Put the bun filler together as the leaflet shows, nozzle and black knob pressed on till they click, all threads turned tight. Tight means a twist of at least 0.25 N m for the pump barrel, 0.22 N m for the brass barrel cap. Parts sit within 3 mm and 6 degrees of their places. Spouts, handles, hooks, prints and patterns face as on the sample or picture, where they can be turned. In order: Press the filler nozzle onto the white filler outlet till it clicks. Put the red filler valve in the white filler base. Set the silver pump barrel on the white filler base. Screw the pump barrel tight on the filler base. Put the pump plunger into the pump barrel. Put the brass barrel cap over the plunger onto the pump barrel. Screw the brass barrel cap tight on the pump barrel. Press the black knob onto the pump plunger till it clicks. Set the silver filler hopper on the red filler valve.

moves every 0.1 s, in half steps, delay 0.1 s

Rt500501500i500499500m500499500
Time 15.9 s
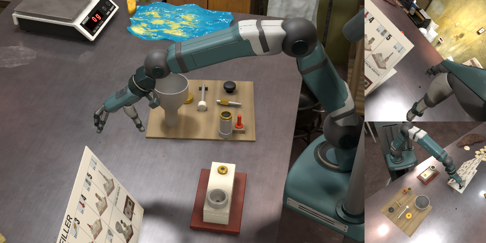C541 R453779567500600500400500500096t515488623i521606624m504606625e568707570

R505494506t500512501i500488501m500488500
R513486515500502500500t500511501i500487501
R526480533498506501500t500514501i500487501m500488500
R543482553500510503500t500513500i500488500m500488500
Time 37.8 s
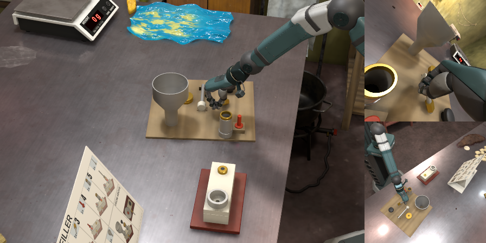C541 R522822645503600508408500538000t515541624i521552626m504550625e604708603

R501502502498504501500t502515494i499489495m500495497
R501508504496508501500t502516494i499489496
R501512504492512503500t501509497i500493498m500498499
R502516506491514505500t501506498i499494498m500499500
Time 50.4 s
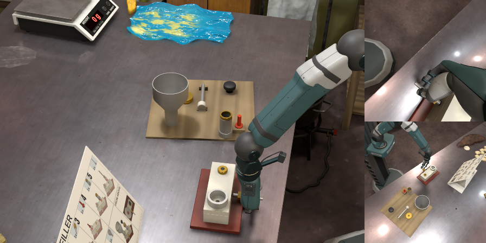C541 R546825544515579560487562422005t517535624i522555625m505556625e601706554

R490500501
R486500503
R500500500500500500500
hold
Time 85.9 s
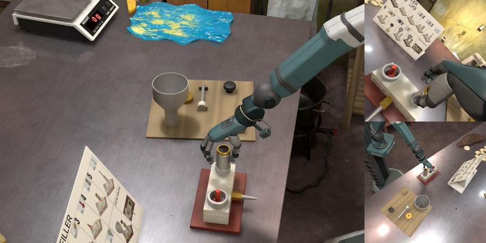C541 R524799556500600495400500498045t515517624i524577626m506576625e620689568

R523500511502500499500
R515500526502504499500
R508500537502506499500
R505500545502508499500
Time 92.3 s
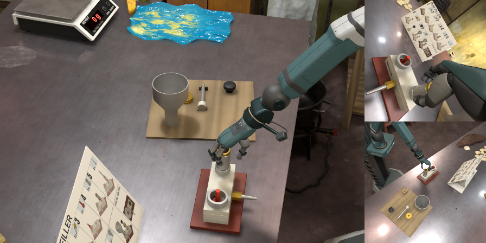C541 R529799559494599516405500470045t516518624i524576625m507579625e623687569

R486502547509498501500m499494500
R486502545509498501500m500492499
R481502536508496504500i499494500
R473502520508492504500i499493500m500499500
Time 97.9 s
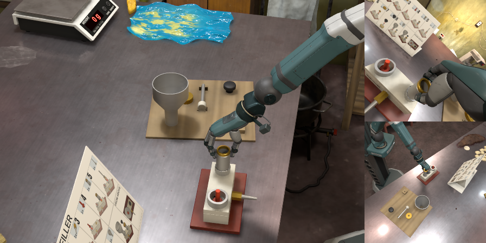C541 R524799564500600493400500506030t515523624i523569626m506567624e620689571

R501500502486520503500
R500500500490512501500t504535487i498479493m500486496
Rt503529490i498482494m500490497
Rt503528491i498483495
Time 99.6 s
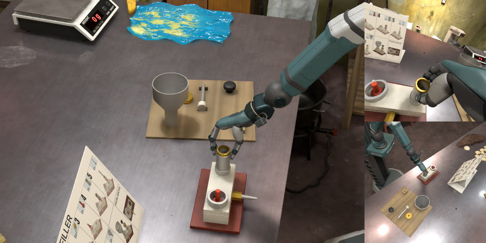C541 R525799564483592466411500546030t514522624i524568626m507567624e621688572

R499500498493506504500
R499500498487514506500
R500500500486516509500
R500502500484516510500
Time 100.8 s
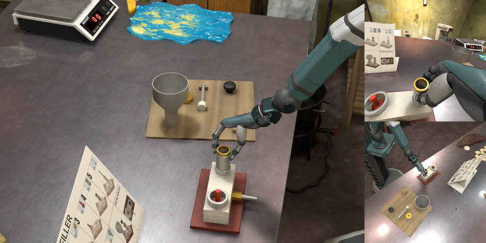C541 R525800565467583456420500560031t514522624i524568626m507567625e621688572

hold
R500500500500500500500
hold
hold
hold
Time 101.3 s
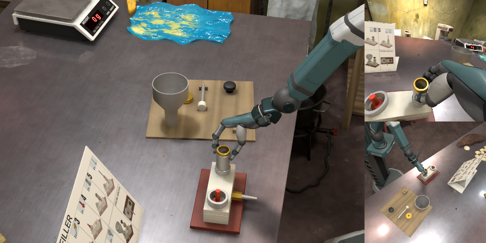C541 R525800565467584456420500560031t515522624i524568626m507567625e621688572

Rt507538485m499487496
Rt504519495i498489497m499493498
Rt500499500i500501500m500500501
Rt500498500i500502500m500502500
Rt500496500i500504500m501505500
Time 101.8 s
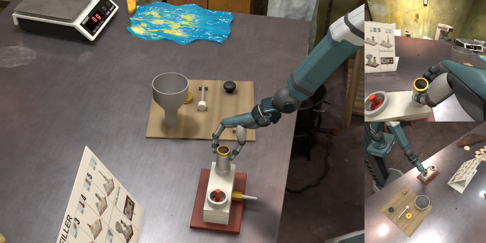C541 R525800565467584456420500560033t515520624i524569626m507568625e621688572

Rt500493500i500508500m500510500
Rt500495499
Rt500498500i499504500m499504501
Rt500502500
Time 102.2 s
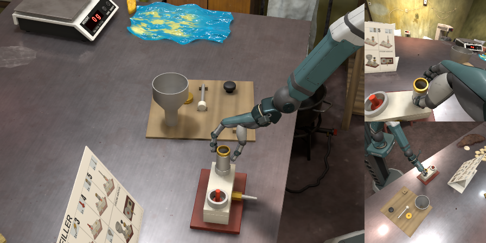C541 R525800565467584456420500560048t515514624i525577626m507577625e621688572

R490500489503494497500m500499500
R476498472509486495500i500499499
R475498464512480492500t500501500
R483498463514478491500
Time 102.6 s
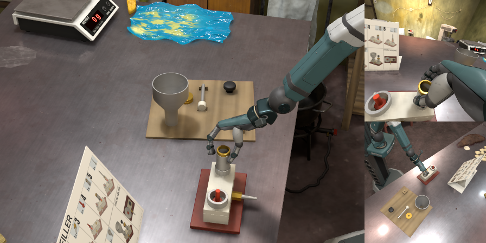C541 R522800561472586458416500554045t515517624i524576625m507576625e620689572

R502498474515480493500
R520498485515482493500
R528496501513486494500
R525498517513490494500
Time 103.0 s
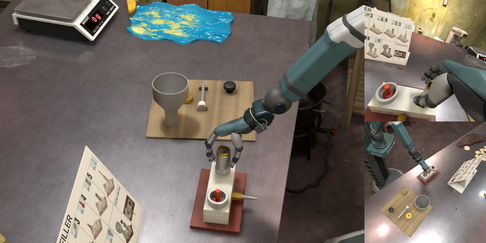C541 R525799557484592465409500541045t515517624i524576625m507577625e621688570

R521500531513492494500
R522500539513492494500
R521500544513494494500m498492498
R515500544513494494500i499495500m498490498
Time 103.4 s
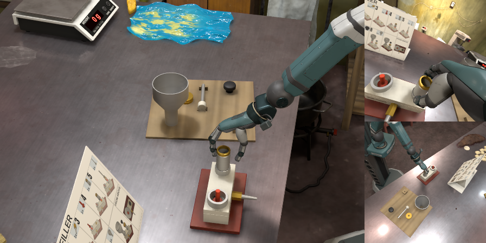C541 R528799564489596473406500535050t515517624i525583625m507579626e624687572

R502500537513492496500i498491500m499493499
R485500530513490496500i498490500m500499500
R472500516513488496500i499495500m501502501
R467500503511484496500i501500500
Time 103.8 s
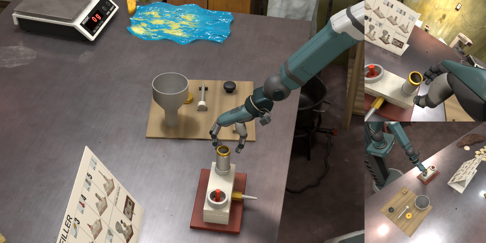C541 R526799571494598482404500528042t515517624i523574625m506574625e622688573

R470500487511480496500i501502500
R478500472512478498500m500501500
R487500460512476498500
R492498452513474500500t501501500i500501500
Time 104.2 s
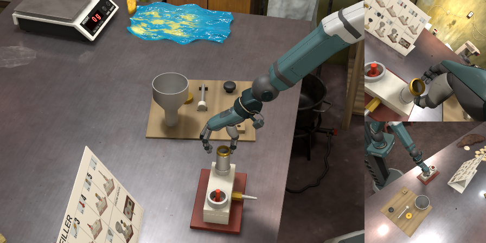C541 R522799567499599489401500515046t513515624i524575625m507576625e619689572

R495498449511474501500t504504500
R500498451511476501500t506507500
R511500463511476501500t505509500
R525500475511478501500t502505500
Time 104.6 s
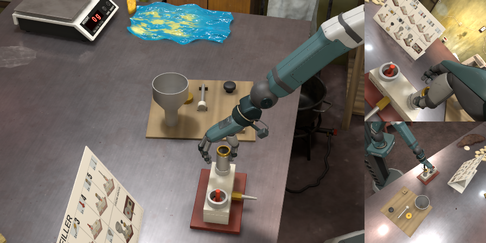C541 R522799558500600498400500496045t516516624i524576625m507576625e618690569

R532500489511482501500t499501500
R533500504511484502500t498499500
R523500518511486502500
R512500530511490502500
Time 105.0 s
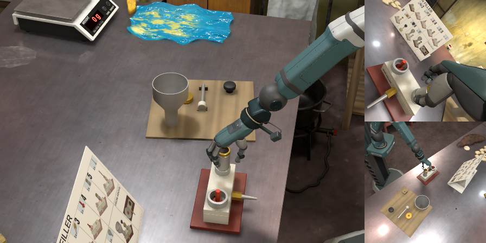C541 R528799557498600507402500482043t515518624i524576625m507576625e622688568

R500500538511492502500t500499500
R494502546511494501500
R491502547511494501500m498492499
R490502546511492502500m499491498
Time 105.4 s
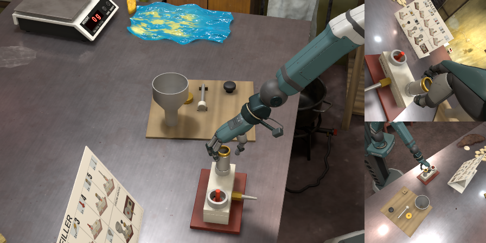C541 R527799565496599516403500475048t515518624i525582626m507579626e622688570

R482502534513490502500i498493500m499494499
R472502518511488502500i498491500m500499500
R480502496512484504500i499495500m500502501
R497500478513478506500i500500499
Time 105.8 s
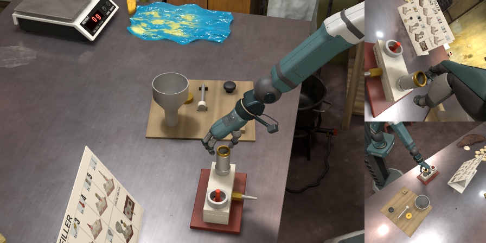C541 R523800569491597524406500466042t515517624i523574626m506575625e619689571

R512500468513476506500i500502500
R518500464513476506500
R514500474510484503500
R506500487503492501500
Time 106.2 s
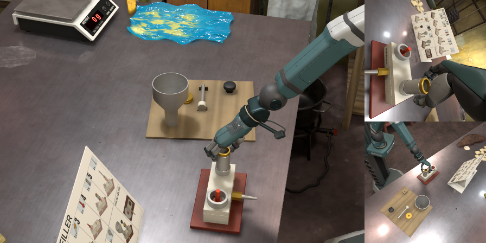C541 R525799564483594530412500452044t515517624i523576625m506576626e621688569

hold
R500500500500500500500
R500500500
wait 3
R499500498
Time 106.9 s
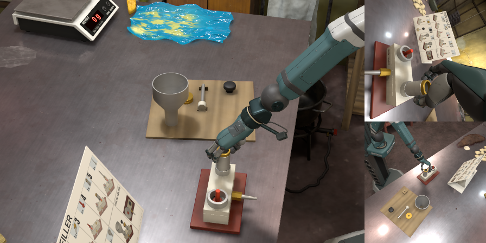C541 R525799563483594531413500451044t515517624i523576626m506576626e621688569

R499502496
hold
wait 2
Rt500505500i500495500m500494500
hold
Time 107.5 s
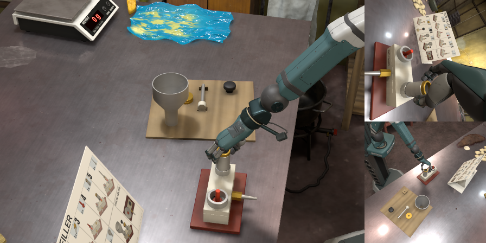C541 R525800562483594531413500451044t515518624i523576626m506576626e621688569

Rt500505500i500495500
Rt500499500i500495500m500494500
Rt500499500i500495500m500499500
Rt500502500i500499500m500499499
Rt501518496i500494498m500493497
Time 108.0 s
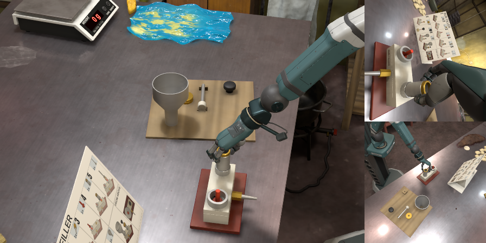C541 R525800562483594531413500451036t515519625i524569626m506570626e621688569

Rt503532490i499487496m500485494
Rt504540485i498481494m499480492
Rt503534488i498483495m499482493
Rt503537485i497481494m499481492
Rt502531489i498485495m500484494
Rt501526492i498487496m501486495
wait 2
R498500501495508497500t502530490i498485496m499484494
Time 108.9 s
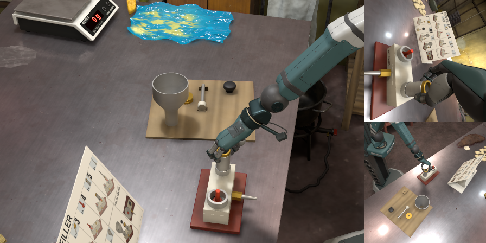C541 R525800562483594531413500451031t516523624i524569625m507570625e621688569

R496498501490514495500t502534487i498483495m499483493
R497498503487516494500t503538485i498481494m499481492
R497498503486518496500
R497498503486518496500i497482494
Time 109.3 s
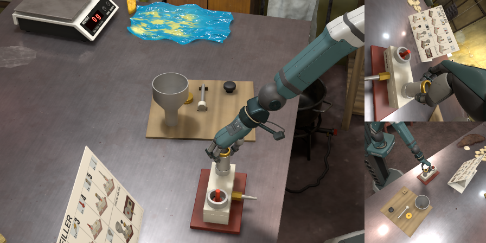C541 R525800562489597524408500461031t515523624i525568625m507569625e620688569

R497498503487518494500
R497498505485518494500
R497498505486520496500
R497498505487520498500
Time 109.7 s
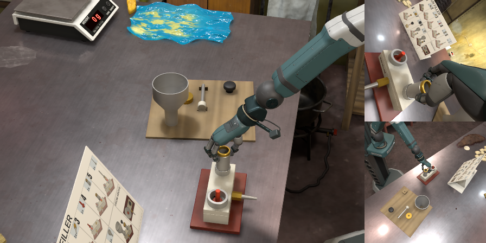C541 R525800562495598517404500472031t514523624i524568625m507569625e620689569

R497498505487520498500
R498498507486520496500t507538485
R498498507487518498500
R498500507491512499500
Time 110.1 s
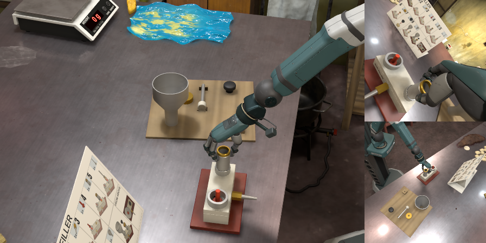C541 R525800562499600508401500485031t513523624i524567625m507570625e620689570

hold
R499500504
hold
R499498504498502501500t508538484
R500498506494510500500
R500500506487518498500
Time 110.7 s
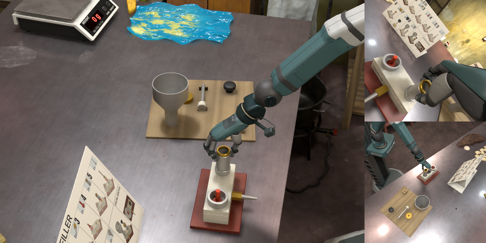C541 R525800562499600505401500488031t514523624i524567625m507569625e620689570

R498500507485522499500
R498498507485522499500
R501498508485522501500
R501500508485522501500
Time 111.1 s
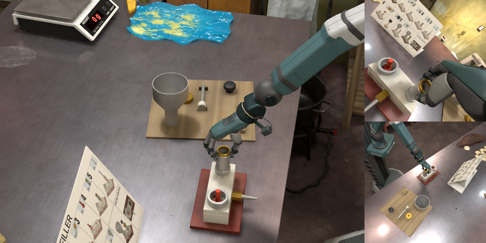C541 R525800563500600496400500502030t514523624i524567625m507570625e620689570

R501500508484522501500
R501500508485522501500t509538485
R500500506490514501500
hold
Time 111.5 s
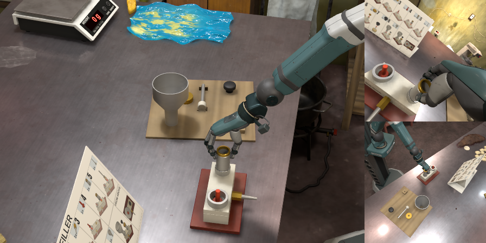C541 R525800563497599486401500516030t514524624i524567625m507570625e620689571

hold
R500500506494508500500
R501500508490514501500
R501500508488516502500t511538484
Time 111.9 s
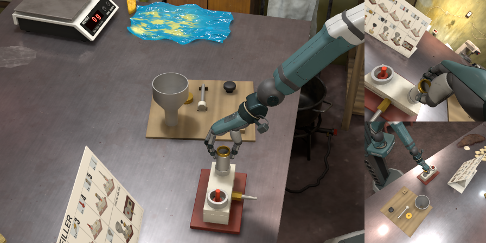C541 R525800563496599484402500519030t513524624i524567625m507570625e620689571

R501500508488516502500
hold
hold
hold
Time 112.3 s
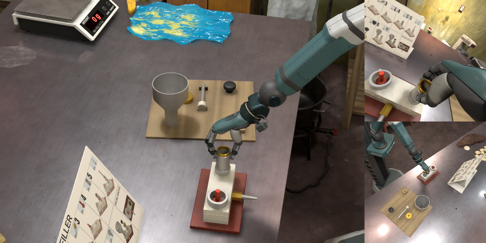C541 R524799562493597478404500527030t512524624i524567625m508571625e620688571

R501500510494510502500t513538484m498479492
R501500510489516504500
R503502509487518504500
R504502511487518504500t514538484
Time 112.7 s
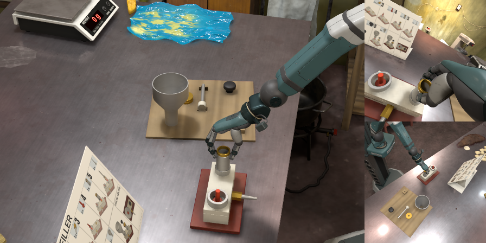C541 R525799562491596475405499531030t512524624i524567625m508571625e621688571

R501502510490514501500
hold
Rt516538484
R501500508
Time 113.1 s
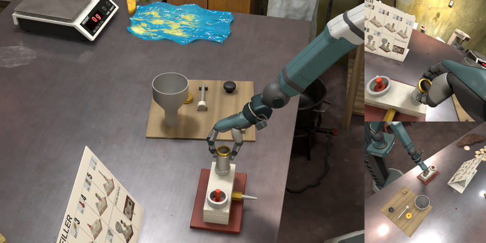C541 R525800563487595470408500538030t512524624i525567625m507572625e621688571

Rt513529490i497487496m498483495
Rt505510498i499495499m499494499
Rt500499500i500501500m500501500
Rt500497500i500503500m501503500
Rt500495500i500505500m501505500
Rt502488500i500512500m500512500
Rt503489500i499513500m500507500
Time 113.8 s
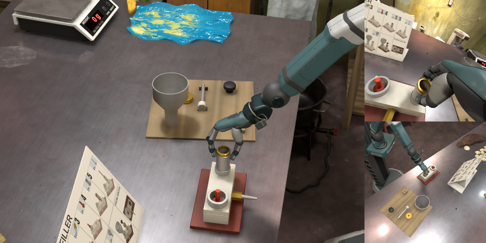C541 R525800563487594470408500539037t512521624i526571625m507575626e621688572

Rt503494501i498507500m499503500
Rt502500501
Rt501502500i499498500
hold
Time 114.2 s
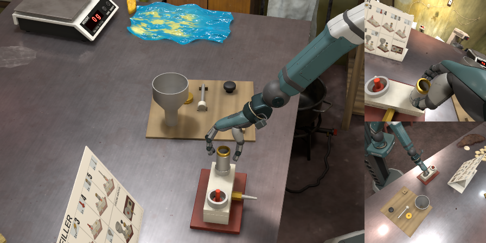C541 R525800563487594470408500540055t515511625i524582625m506581626e621688572

hold
R500498500
hold
R500496500
R500484500
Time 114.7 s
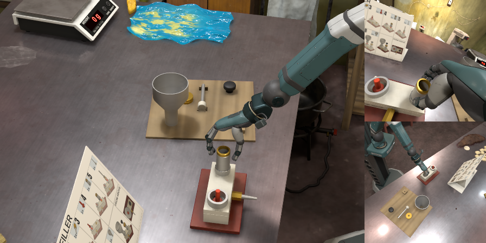C541 R525799563487594470408500540053t515513624i524580625m506581626e621688572

R500466500
R501446502
R501434502
R500442500
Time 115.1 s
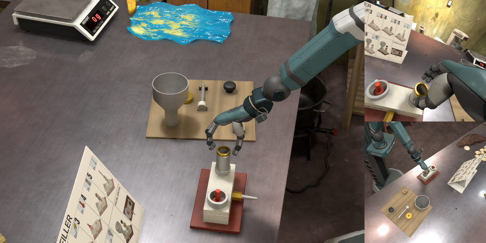C541 R525792564487594470408500540053t515513624i524580625m506581626e626686572

R499460498
R499480498
hold
hold
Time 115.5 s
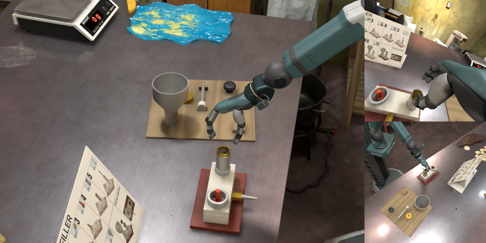C541 R525783564487594470408500540053t515513624i524580625m506581626e631683572

hold
hold
R499504515502500499500t500506500i500494500m500494500
R497510535506500498500t500512500i500488500m500488500
R495518561509500495500i500488500m500487500
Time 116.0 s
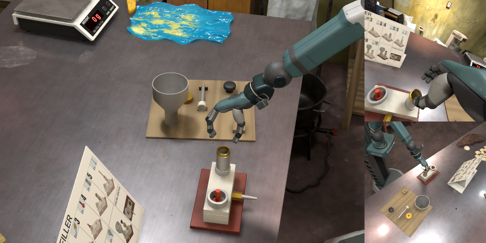C541 R525784566487595471408500540047t515515624i524577626m506578626e631684572

R494522582513502494500t500510500i500494500m500494500
R494524595515502493500t500502500i500495500m500495500
R495528603514502491500t500502500
R498528606514502491500t500499500i500499500m500498500
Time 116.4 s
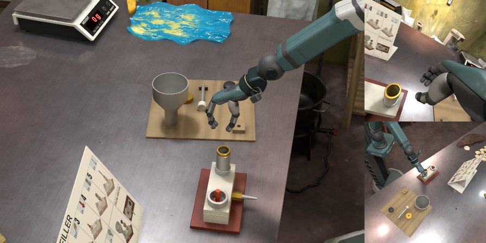C541 R524789583492598479409501540027t515525624i524567626m506568626e627685576

R499528608514500491500t501510498i499495499m500495498
R499526608513500489500t500503500i500499500m500499500
R498528606513498489500t500508498i500495499m500495498
R498528606511498490500t499498501i501502500m500501500
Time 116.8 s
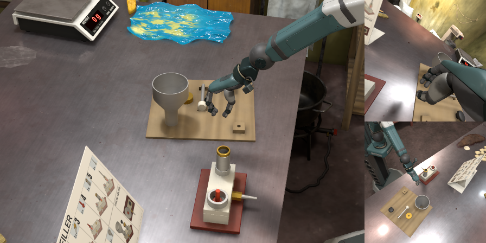C541 R523795606500599489409504541019t516530624i523564625m506564625e620689583

R500528608511498490500
R499528608511498488500m500503501
R499528608509496489500
R500528608509496489500
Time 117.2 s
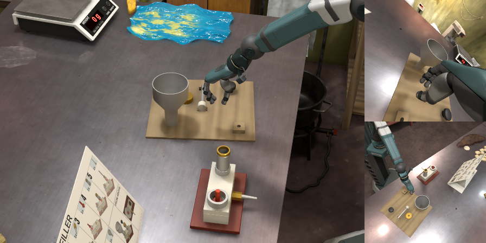C541 R523802631509600497409510539022t515529624i524566625m506565625e612697594

R500526608509496489500
R498528606509494489500
R496530607509492489500
R491530604507492489500
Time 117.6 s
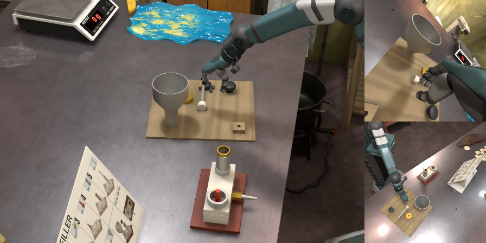C541 R522807651517598503408515537022t515529624i524566625m506565625e608704602

R483530601507492489500
R469532589505490490500
R462532574504490492500
R464524550505492496500
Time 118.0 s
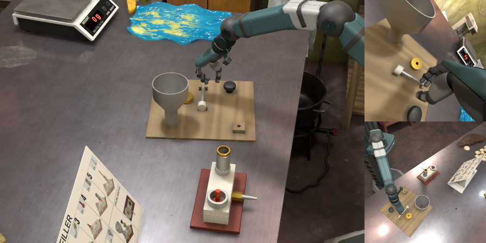C541 R517815673526596508407522530022t515529624i524566625m506565625e599726616

R474514530504494499500
R486504513
hold
hold
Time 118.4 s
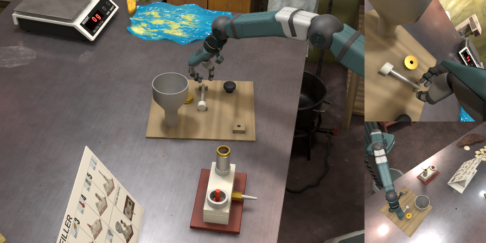C541 R513817677526596510407523528022t515529624i524566625m506565625e596733618

hold
R500500500
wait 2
R499500498
hold
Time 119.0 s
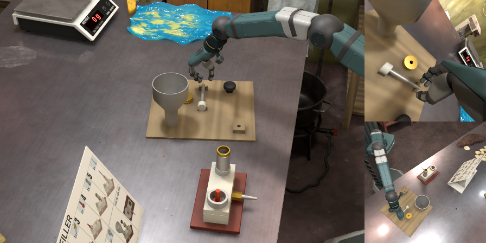C541 R513817677526596510407522528022t515529624i524566625m506565625e596733618

hold
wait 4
R497512491500498500500
R492524482500496500500
R491534480499494498500
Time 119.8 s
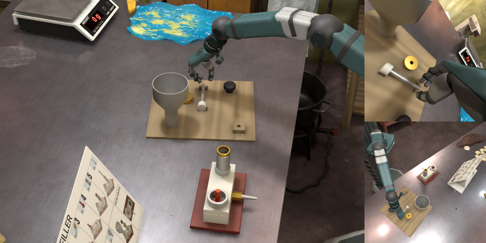C541 R513818676526596510406522527022t515529624i524566625m506565625e596733618

R492538482500494500500
R496538489
R498528494
R499516498500500500500
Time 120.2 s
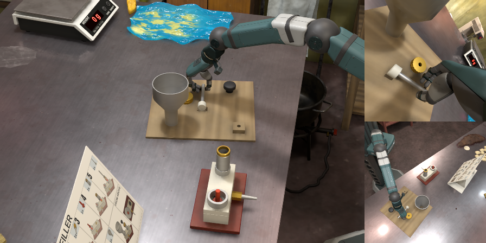C541 R511825673526596512406523524022t515529624i524566625m506565625e594736617

hold
hold
Rt500506500i500496500m500495500
hold
Rm500495500
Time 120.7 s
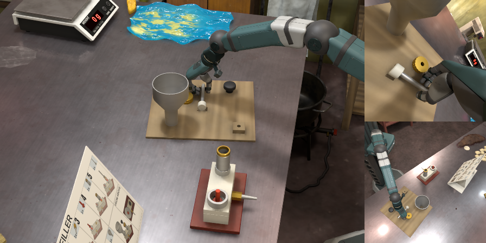C541 R511827672526596512406523524017t515531624i524563625m506563625e594737617

Rt500505500i500496500m500495500
Rt500499500m501500500
Rt500499500i500496501
Ri500496500m500501499
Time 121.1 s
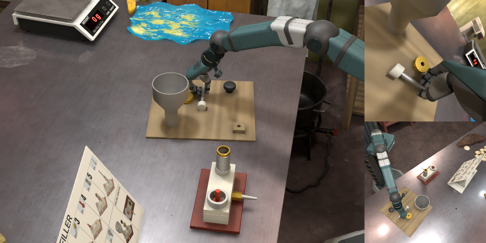C541 R511827672526596512406523524011t515534625i524559625m506560626e594737617

Ri500495500
Ri500494500
Rt501505499i499498499m500499500
Rt501512497i498496498m500496499
